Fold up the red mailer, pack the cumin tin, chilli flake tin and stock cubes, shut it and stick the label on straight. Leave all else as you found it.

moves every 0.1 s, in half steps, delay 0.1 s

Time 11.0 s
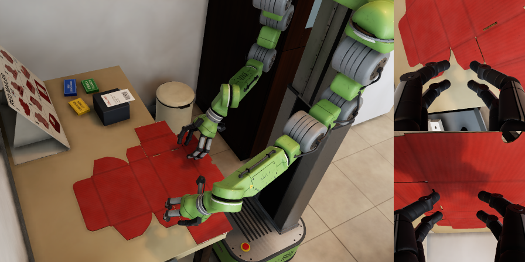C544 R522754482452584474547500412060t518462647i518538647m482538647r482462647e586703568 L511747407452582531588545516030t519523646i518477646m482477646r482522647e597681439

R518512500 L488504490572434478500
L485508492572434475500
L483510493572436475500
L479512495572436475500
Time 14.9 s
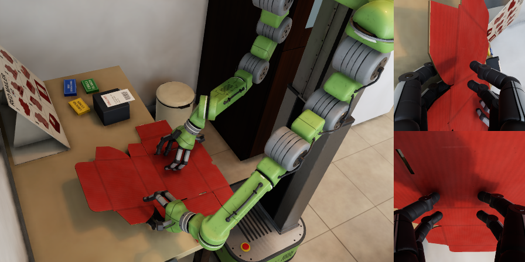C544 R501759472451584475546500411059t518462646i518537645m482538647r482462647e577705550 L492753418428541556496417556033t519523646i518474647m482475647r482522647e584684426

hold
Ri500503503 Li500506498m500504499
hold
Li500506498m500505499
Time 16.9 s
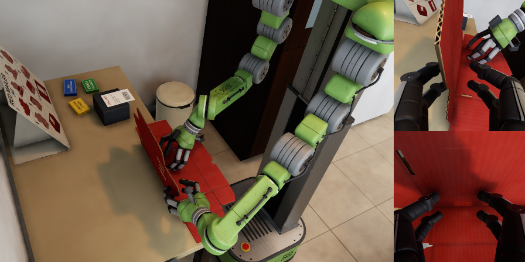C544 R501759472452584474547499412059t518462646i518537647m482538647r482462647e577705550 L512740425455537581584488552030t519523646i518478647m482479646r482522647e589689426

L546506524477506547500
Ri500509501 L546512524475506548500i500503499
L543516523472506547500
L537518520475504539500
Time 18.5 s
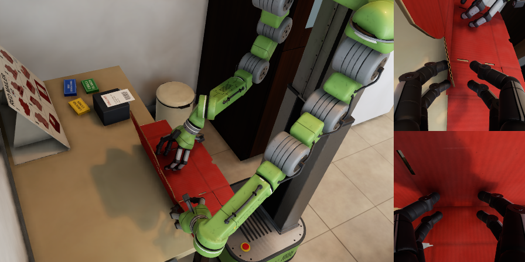C544 R501759472452584474547500412060t518462646i518537646m482538647r482462647e577705550 L521755418481566573586476545032t519523646i518475646m482478646r482522647e583685422

Ri500511501 L518492567484506490500i500503500
L499492574
L478498573500502500500i500504500
L463504565
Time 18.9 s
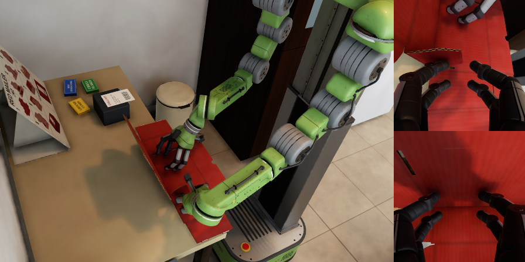C544 R501759472452584474546500411060t518462646i518538646m482538647r482462647e577705550 L523754432487575565586476545030t519523646i518477646m482478646r482522647e590690436

Ri500511502 L451510554
L445512543
L465508524
L491500504i500498500
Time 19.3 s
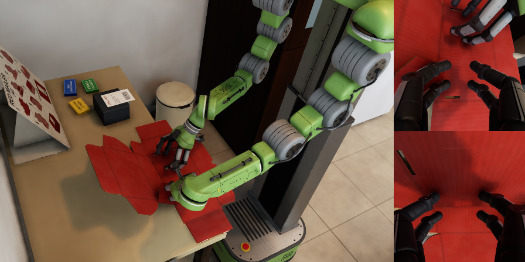C544 R501759472452584474546500411060t518462646i518538646m482538647r482462647e577705550 L513756442488574566587476544028t519523646i518479646m482478646r482522647e585691440

L525494479
L549488460m500498501
L556490446m500499501
L551494437i500499500
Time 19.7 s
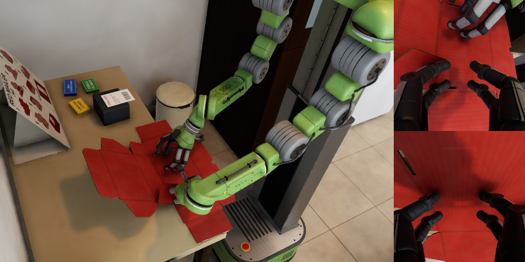C544 R501759472452584474547500411060t518462646i518538646m482538647r482462647e577705550 L519754437487574565586476545029t519523646i518478646m482477647r482522647e588691440

L544496431
L537498435
L522500460
L509500487
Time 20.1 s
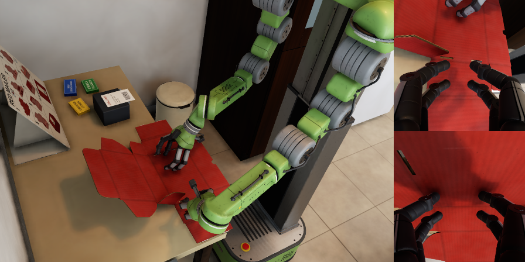C544 R501759472452584474546500411060t518462646i518538646m482538647r482462647e577705550 L528753423487574566586476544030t519523646i518477646m482477647r482522647e591689434

Ri500511503
hold
hold
hold
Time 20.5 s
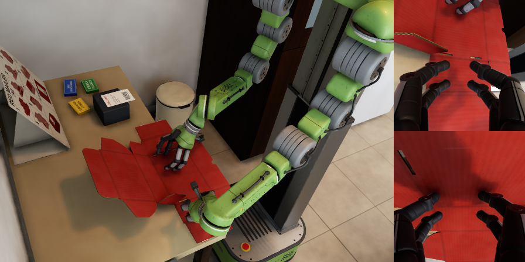C544 R501759472452584474547500412060t518462646i518538647m482538647r482462647e577705550 L529753423487574566586476544030t519523646i518477646m482477647r482522647e591689433

L499502498
Ri500511501 L497502499
Ri500512501
hold
hold
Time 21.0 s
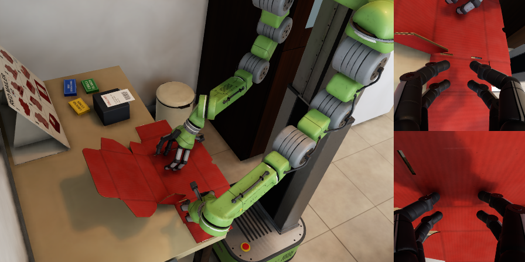C544 R501759472452584474547500412060t518462646i518538647m482538647r482462647e577705550 L528754423487574566586476544030t519523646i518477646m482477647r482522647e591689433

R504520503508500494500 L478470473477502503500
R501522502512500487500 L462440454453504503500
R498522501514502484500 L481432485442506504500e522510558
R499522503514502484500 L514448538442506504500
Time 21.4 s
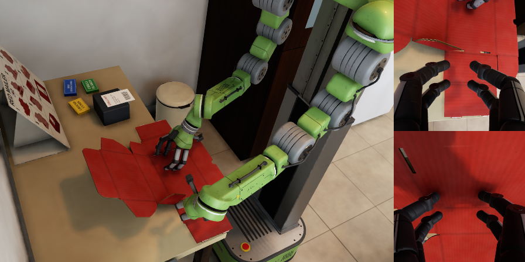C544 R500759472458588477547499412060t518462646i518538646m482538647r482462647e575704548 L523746416487587548588488547030t519523646i518477646m482477647r482522647e590687435

R501522502513500485500 L535476579452502506500
R501524502513500485500 L544504601461500506500
R501524502514502484500 L546524607468500507500
R501524502514502484500 L549532603471500510500
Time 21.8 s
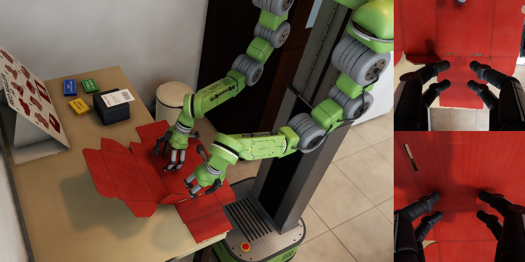C544 R499760472469594483547499412061t518462646i518539646m482538647r482462647e569702542 L531743433482597515588509546030t519523646i518477646m482477647r482522647e606695455

R503524501514500484500 L558538594477500521500
R503524501513500485500 L572542587483502533500
L581544578490504543500
R505522502506502499500 L583548568494506546500
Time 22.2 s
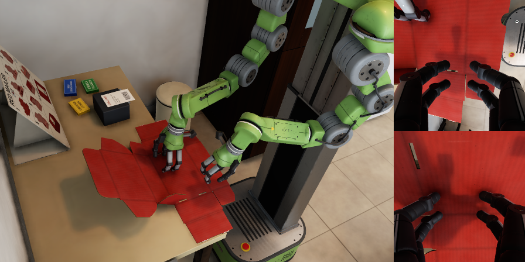C544 R499760471481598489547499412061t518462646i518539646m482538647r482462647e563699535 L543750452464593499584532543030t519523646i518477646m482477647r482522647e635702469

Ri500510502 L564566548496506538500
L541584529497504526500
L518562513
R506522504i500510502 L504526504
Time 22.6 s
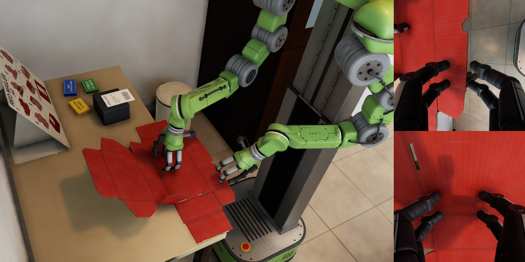C544 R499760471481598489547499412061t518462646i518539646m482538647r482462647e562699534 L555764461444583498576553538030t519523646i518477646m482477647r482522647e664700472

hold
hold
hold
L475504490m500501499
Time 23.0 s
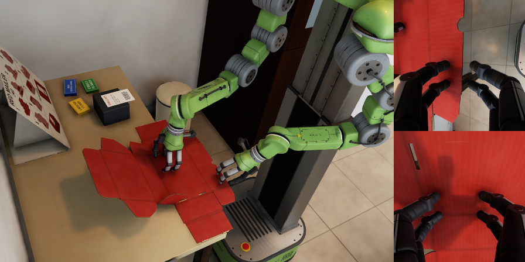C544 R499760471482598489547499412061t518462646i518539647m482538647r482462647e562699535 L555765462443582498575553539030t519523646i518477646m482476647r482522647e665700471

L454498483504500498500
L456478484513504494500
L467456487521506488500t500496500m500499501
L468448485529506477500t500494499i500505499m500503500r500493498
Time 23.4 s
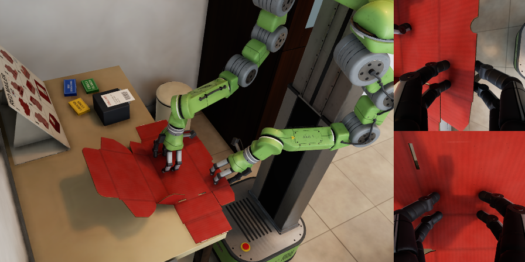C544 R499760471481598489546499411061t518462646i518538647m482538647r482462647e562699535 L549762459446584503578548540035t519528647i518477646m482478646r482523647e658702473

L461446479537506471500t500488497i500512497m500511497r500486496
Ri500509501 L449452474539506470500t500482494i500518494m500518494r500481493e364508465
L442462469535506471500t500485496i500512496m500512496r500486495e365502449
Re504510500 L441472467529504477500t500493498i500505499m500505499r500491497
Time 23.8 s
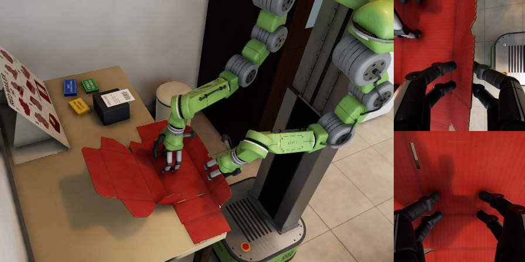C544 R499760471481598489546499411062t518462646i518539647m482538647r482462647e562699535 L541753456464589527587521545012t519519645i518491642m482490642r482513644e637704471

L441482467521502485500t500500501i500497502m500497502r500497500
L441492471515500486500t500504502i500494503m500494503r500498501
Ri500507502 L445500474511500486500t500506502i500487504m500487504r500508502
L463502485t500506502i500487503m500487503r500509501
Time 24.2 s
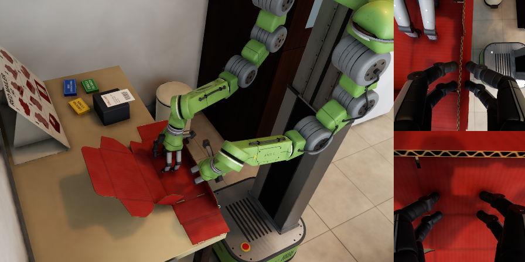C544 R498760471481598489546499411062t518462646i518540646m482538647r482462647e562699535 L530751450476588541589502546013t519518645i518489644m482489644r482518647e615702461

L488500495t500504501r500506500
Ri500506502 L520496513495500507500
L545496527491500513500r500497499
L558504531487500513500r500496499
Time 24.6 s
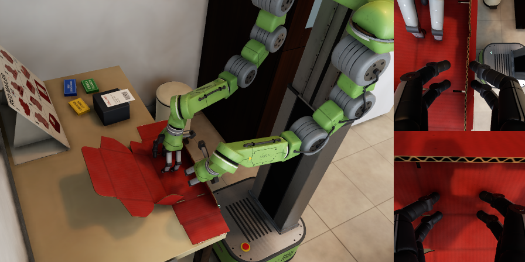C544 R498760471481598489546499411062t518462646i518540646m482538647r482462647e562699535 L530750450476588540589504546029t519523647i518478646m482477646r482528647e611701459

L557512525486498512500
Ri500505502 L546516493497500504500r500498499
L535516458512500496500r500498500
Rt500501501 L530514438517500494500
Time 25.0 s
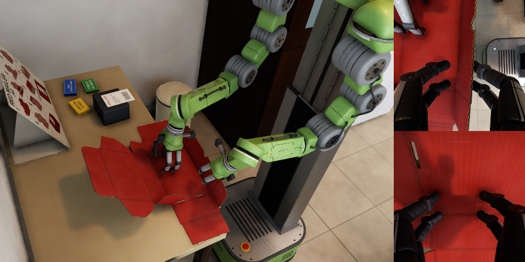C544 R498760471481598489546499411062t518462646i518540647m482538647r482462647e562699534 L541752451471589536588511546030t519524647i518478646m482477646r482524646e626703466

Ri500504502 L531516436519502493500
L523516435518502496500
Ri500504501 L511516437520502499500
Ri500504501 L488514444520500504500
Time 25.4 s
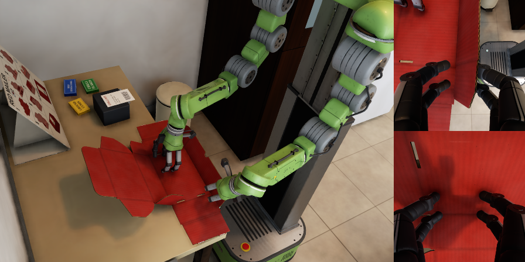C544 R499760471481598489546499411062t518462647i518539647m482538647r482462647e562699535 L546756437473583548589502546030t519524647i518478646m482477646r482523647e620702461

Rt500500499i500503501 L463512453517500507500
L446506482510500506500t500498499
L440500510t500496499
Rt500501500 L444498535500498500500
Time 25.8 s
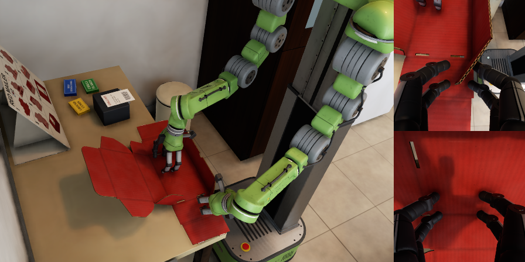C544 R499760471481598489546499411061t518461646i518538646m482538647r482462647e562699534 L538758431471576558589500545032t518525647i518477646m482477646r482523647e610701450

L449498550t500496499
Ri500505502 L460500563t501495499
L476502568
L492504569
